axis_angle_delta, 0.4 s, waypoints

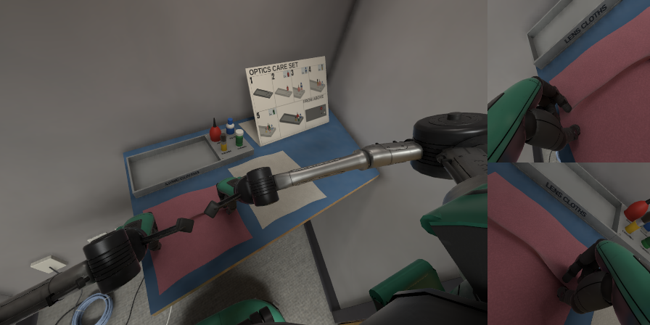R 395 -111 15, -4 7 -100, 98 20 -3, 0, tips 15 35 124, 16 58 125, 6 43 74, -10 40 66, -21 39 59. L 367 87 15, -1 -2 -100, -100 -9 1, 8, tips 15 -35 124, 15 -73 125, 6 -43 74, -10 -40 66, -21 -39 60. Base. Head -23 40. Camera 124 -33 494, 64 -29 -71, -38 -92 4

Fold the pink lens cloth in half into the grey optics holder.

right position: 0.1 0.0 -0.1; rotation: -0.20 0.97 0.14 0.3; gripper: 0.0; thumb: 0.1 1.5 -0.4; index: 0.2 -1.2 -0.4; middle: 0.0 0.0 -0.3; ring: 0.0 0.0 -0.3; little: 0.0 0.0 -0.2
left position: 0.1 0.1 -0.1; rotation: 0.41 0.80 0.43 0.1; gripper: 0.0; thumb: 0.1 -1.3 -0.5; index: 0.1 1.5 -0.2; middle: 0.0 0.0 -0.5; ring: 0.0 0.0 -0.5; little: 0.1 0.0 -0.4
base: 0.0 0.0 0.0
head: 0.1 -0.1
